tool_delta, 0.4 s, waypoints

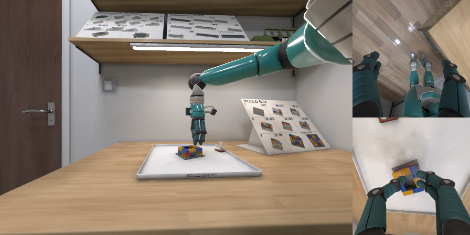R 84 92 487, -1 100 5, 15 5 -99, 21, tips 0 -20 146, 12 19 147, -12 19 147. L -377 -58 59, 0 100 0, 70 0 72, 126, tips 0 75 145, 12 -74 147, -12 -74 147. Base. Head -46 0. Camera 161, 0 0 100, 100 0 0

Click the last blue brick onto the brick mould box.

R504490511507495500501t500501500i500500501m500500500 L500500500 B500500500 E501500
